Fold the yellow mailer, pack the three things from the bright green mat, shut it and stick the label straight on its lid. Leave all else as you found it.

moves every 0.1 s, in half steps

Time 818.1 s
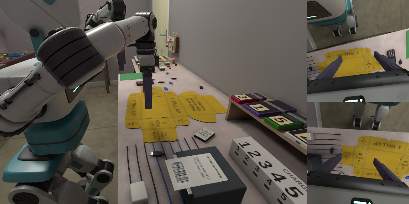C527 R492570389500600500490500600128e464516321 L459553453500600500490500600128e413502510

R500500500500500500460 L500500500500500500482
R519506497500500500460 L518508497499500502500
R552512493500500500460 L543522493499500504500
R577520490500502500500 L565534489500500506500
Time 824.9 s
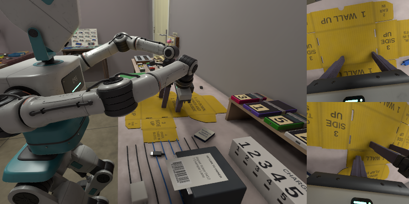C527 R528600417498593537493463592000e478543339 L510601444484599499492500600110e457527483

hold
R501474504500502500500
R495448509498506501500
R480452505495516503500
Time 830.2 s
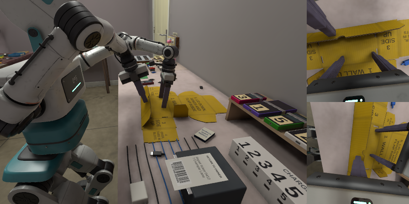C527 R490591426534594503594466507000e456504354 L510601444485599499492500600110e457527483

R532544503501500480500
R528550504499500487500
R526560503500500494500
R524560502
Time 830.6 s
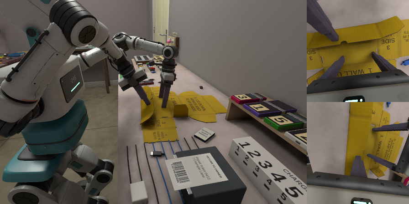C527 R493595426547588504588452506000e454502357 L510601444486599499492500600110e458527483

hold
hold
hold
hold
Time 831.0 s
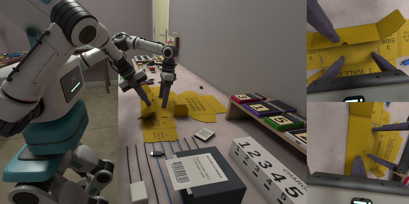C527 R493596426548588504587452506000e454503358 L510601444486599499492500600110e458527483

hold
hold
hold
hold
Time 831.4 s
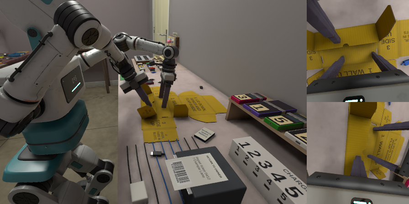C527 R494598426547588504588453506000e455504358 L510601444485599499492500600110e458527483

hold
hold
hold
R502510501495488511500
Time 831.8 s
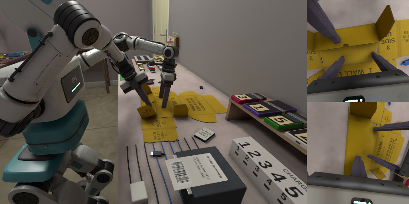C527 R494598426547588504588453506000e455504358 L510601444485599499492500600110e458527483

R492486498491478518500
R475474491490472520500
R461470485490470520500
R448482479490468520500e502496463
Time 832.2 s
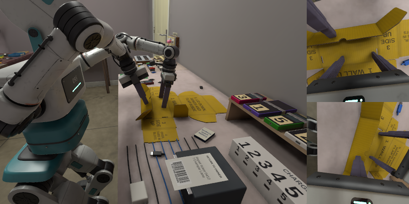C527 R488592424534594505590466527000e458504350 L510601444484599499492500600110e458527483

R441494471490468520500 Le505510497
R446500456488470520500
R458504443488470522500
R474510427490470522500
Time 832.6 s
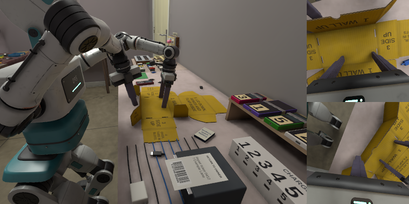C527 R476591415519598504585482550000e459505340 L510601444484599499492500600110e457526482

R486518415488470520500
R498530423492470508500
R509538436494470498500
R524534449496470493500
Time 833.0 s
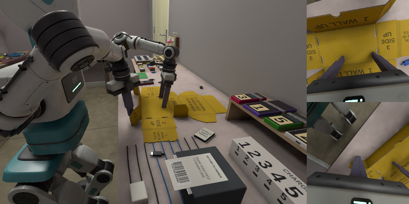C527 R474596398512599502571490570000e461511324 L510601444484599499492500600110e457526483

R538524459498468491500e496516453
R553520465501466496500e501524452
R565518474504466501500
R570516494503468503500
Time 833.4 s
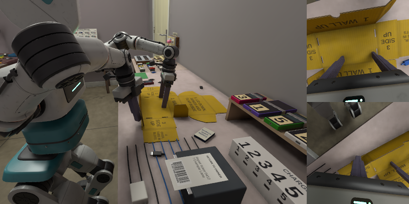C527 R483596392516598509549484586000e461515313 L510601444485599499492500600110e457526482

R569512515503468505500
R555494542502468507500
R543492549497468510500
R527496551493466511500
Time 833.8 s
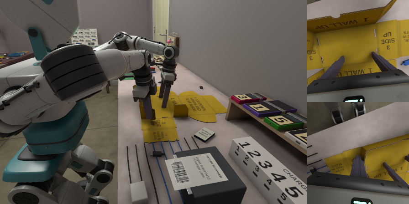C527 R495596398508599513527486595000e467522319 L510601444484599499492500600110e457526483

R512498555491466510500
R497504557488468507500
R485510556485468502500
R471512546487472501500e499492566
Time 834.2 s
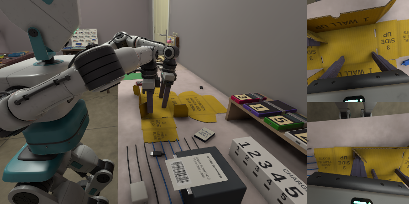C527 R494596410500600504502496600000e472524336 L510601444484599499492500600110e457526482

R466508534492478500500
R483486516496488499500
R504464499
R517446490
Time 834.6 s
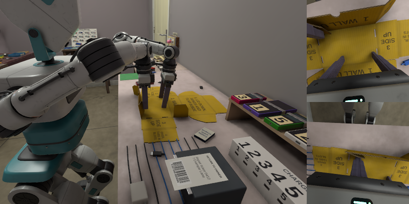C527 R489593414501600500492500600000e470521342 L510601444484599499492500600110e457526482

R520436489
R517442490
R515458492
R512478495
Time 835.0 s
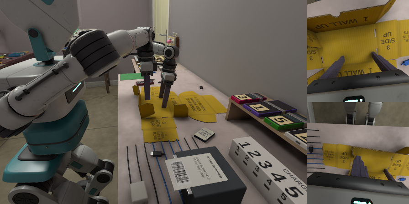C527 R492580412500600500492500600000e468517341 L510601444484599499492500600110e457526482

hold
hold
hold
hold
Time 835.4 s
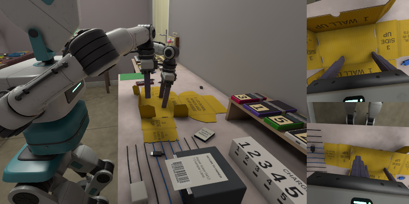C527 R492579411500600500492500600000e468517341 L510601444484599499492500600110e457526482

hold
R506506502
hold
R506506502
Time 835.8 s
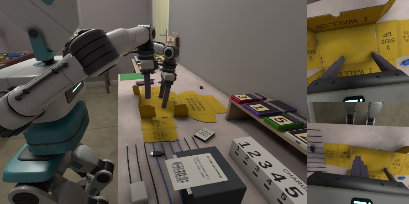C527 R492579411500600500492500600000e468517341 L510601444484599499492500600110e457526482

hold
hold
R506504502499500502540 L498512506499500504460
R510504503500500500540 L499482518499500504460
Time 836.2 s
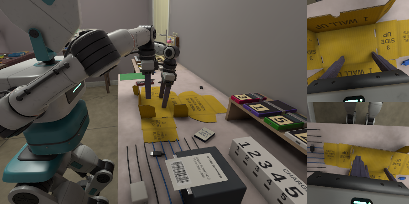C527 R493580411500600500492500600000e468517341 L510601444483599499492500600110e457527483

R526502503500500492540 L503458549500500500460
R541498503500500484540 L509446573499500496460e479476532
R551500504501500482540 L522468587500500494460
R559504506503500480540 L537494591501500490460
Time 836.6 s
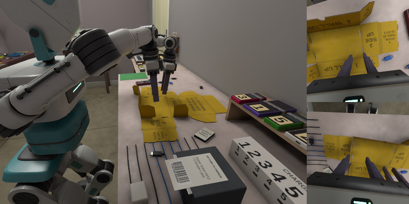C527 R503579412511599501492500600073e468517342 L514593461487599498492500600031e453524489

R559506506501500480540e497496503 L541504594503500488460
R553508504501500480539e497496503 L543504595504500486478
R543524503502500484500e504506501 L543504593502500486500
R531546502501500490500 L541508586501500488500
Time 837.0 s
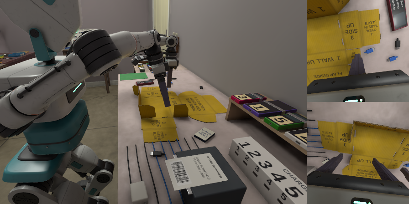C527 R513583413524597502492500600121e468517343 L523593482497600499492500600000e452527495

R516558500 L527524561502500492500
R504562501501500498500 L514534533502500494500
R500562500 L507524512
R498560499
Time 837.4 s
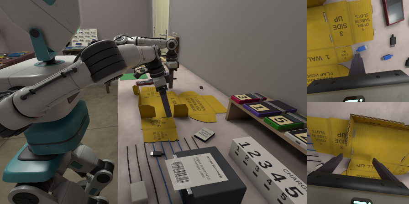C527 R515597413526597502492500600121e471522342 L526599489500600500492500600000e452531498

R500548500 L501502498
R500536500
R500528500
R500538500
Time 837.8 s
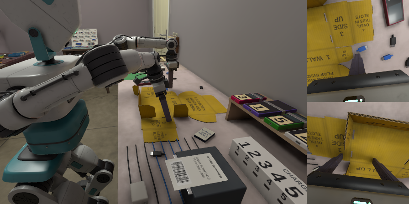C527 R515601413527596502492500600120e472525342 L526598488501600500492500600000e452531498

R500542500
hold
hold
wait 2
L508506502
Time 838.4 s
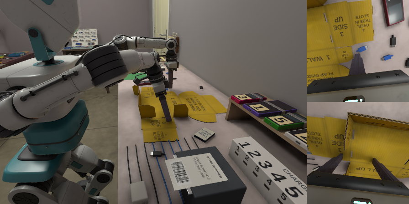C527 R515601413527596502492500600120e472525342 L526598488501600500492500600000e452531498

L510508503
hold
hold
hold
R500544500 L505518497
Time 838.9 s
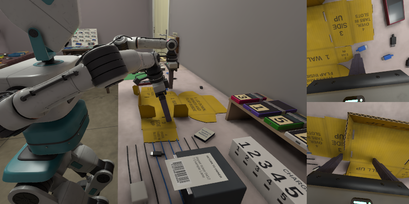C527 R515601413527596502492500600120e472525342 L526599488500600500492500600000e452531498

R500546500 L504530495
L505526491
L506516487
L505510483
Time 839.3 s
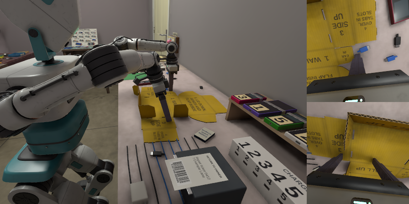C527 R515601413527596502492500600120e472525342 L526603487501600501491499600000e453533498

R500548500 L506506477
L505492481
L507472483
L506460477
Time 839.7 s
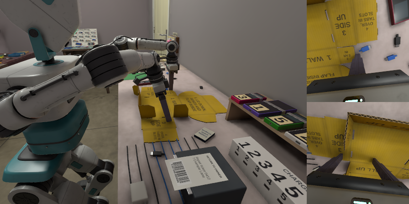C527 R515601413527596502492500600120e472525342 L526599485500600502491498600000e453531497

L508460471
L508468463494502500500
L509474459489502501500
L509480453487502501500
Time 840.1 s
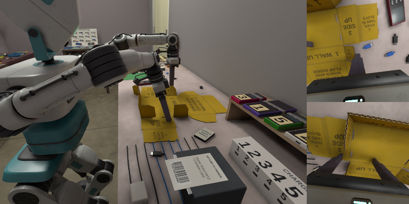C527 R515601413527596502492500600120e472525342 L527590480500600499492501600000e454529493

L509488451485500500500
L510498449484500500500
L509508453484502500500
L508524463484502500500
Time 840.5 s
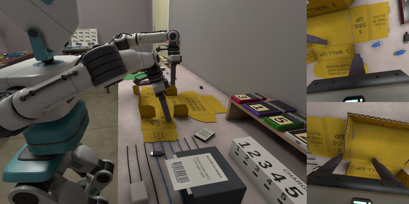C527 R515601413527596502492500600120e472525342 L528587470501599489492511599000e455529492

L507530475482500499500
L507534473479500501500
L509532467477500500500
L509534467478500498500e497518518
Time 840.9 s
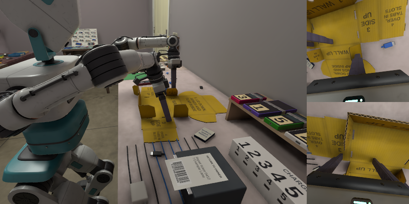C527 R515601413527596502492500600120e472525342 L528593463502597474492526596000e454534496

L508536471480500499500
L508536471485500500500
L508532471492500500500
L505520481
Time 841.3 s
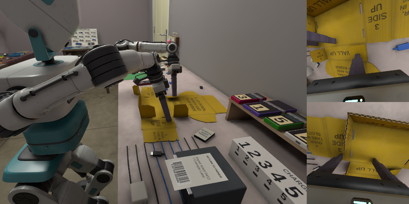C527 R515601413527596502492500600120e472525342 L529599456503593463493537593000e454538498

L504510495
hold
hold
L504474499502500501530
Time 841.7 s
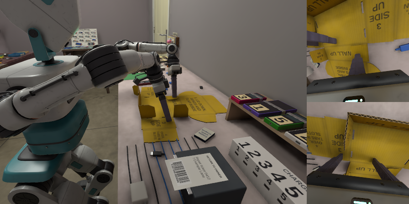C527 R515601413527596502492500600120e472525342 L529599456503593464493537593000e454538498

L504440499504498499500
L503420503509498498500
L500420508513498497500e493448479
L492446521523498498500
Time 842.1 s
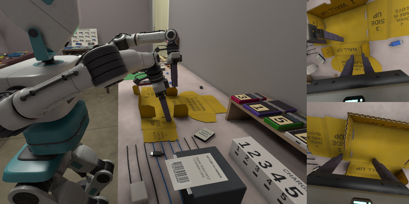C527 R515601413527596502492500600120e472525342 L528581457507596472492529596030e453529495

L483478533531500500500
L481496538534500503500
L484504537532500503500
L489524526524500502500
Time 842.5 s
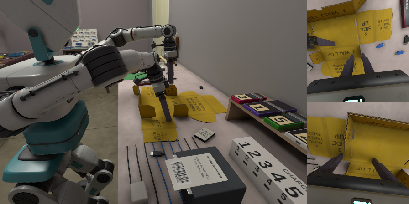C527 R515601413527596502492500600120e472525342 L523580464506600496492504600030e450522493

L498542516514500502500
L504552507506500502500e503508505
L506550502e503510505
L506532500
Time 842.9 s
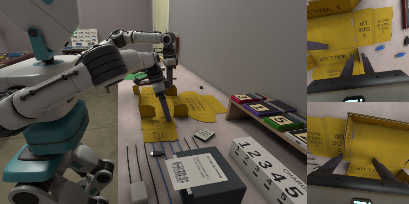C527 R515601413527596502492500600120e472525342 L522589465505600501492500600030e451523494

L506514502
hold
hold
L506504502500500500495
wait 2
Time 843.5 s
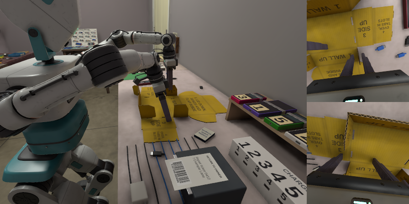C527 R515601413527596502492500600120e472525342 L523590465506600501492500600027e451524495

L504506501499500502500
L504506501499500502495
hold
L506504500500500500495
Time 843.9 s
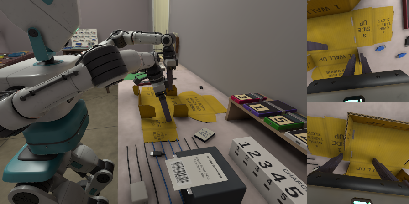C527 R515601413527596502492500600120e472525342 L523590465506600501492500600015e451524495

hold
L504506501499500502495
L504506501
L506506502500500500497
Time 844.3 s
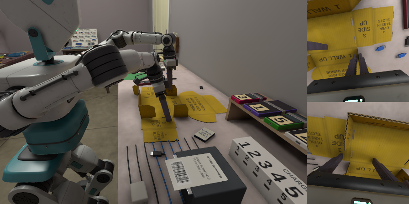C527 R515601413527596502492500600120e472525342 L523590465505600501492500600004e451524495

hold
L506504502499500502497
hold
hold
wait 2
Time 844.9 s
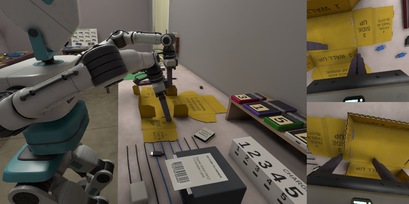C527 R515601413527596502492500600120e472525342 L523590465506600501492500600002e451524495

L492500500501500496505
L480496499501500488500
L473494499501500480500
L471496498502500476500
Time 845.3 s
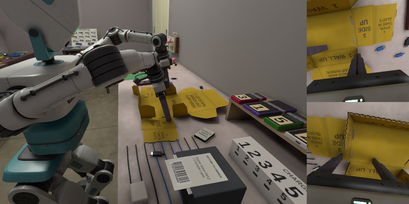C527 R514601413527596503491500600120e472525342 L520589465523597503491499600002e443521503

L473498499501502473500e444480545
L475502499501502473500
L478504498504500472500
L476508498504500472500e461508537
